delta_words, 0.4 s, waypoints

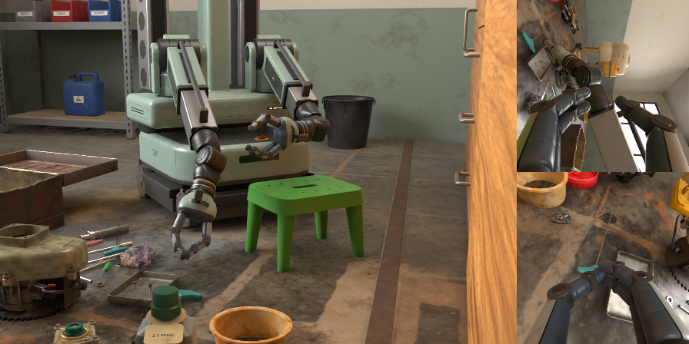R -166 481 1370, -21 74 -64, -96 -26 0, 0, tips 0 -6 144, 12 3 146, -12 3 146. L -12 258 1623, -74 0 -68, 0 -100 0, 35, tips 0 27 146, 12 -26 146, -12 -26 146. Camera 585, 0 21 98, 100 0 0

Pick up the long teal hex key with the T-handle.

R right 25 down 8 near 19 tipnear 7 cw 13 tipright 15t500501499i500499499m500499499 L right 0 open 1t500500500i500500500m500500500
